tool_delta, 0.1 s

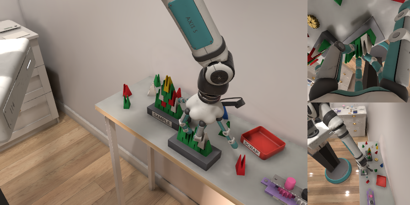R 125 544 619, -9 97 21, -75 7 -66, 30, tips 0 -23 147, 111 -36 131, 13 19 147, -14 19 146, -113 -37 129. Base. Camera 652, -1 58 82, 100 2 0

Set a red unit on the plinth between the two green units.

R494499482500500499500t500500500i502499498m501500500r500500500l500500500 B500500500
